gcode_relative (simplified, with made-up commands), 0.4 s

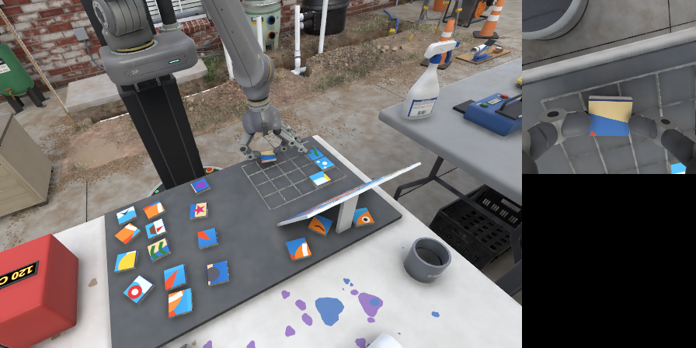R 486 237 51, 2 5 -100, 33 94 6, 39, tips 0 -32 158, 30 114 165, 0 31 161, -30 119 162. Base. Camera 1075 -62 590, -66 30 -69, 48 87 -8

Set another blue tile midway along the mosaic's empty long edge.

G91 G1 X-0.2 Y40.1 Z-9.6 A0.2 B-0.2 C15.3 S24.3
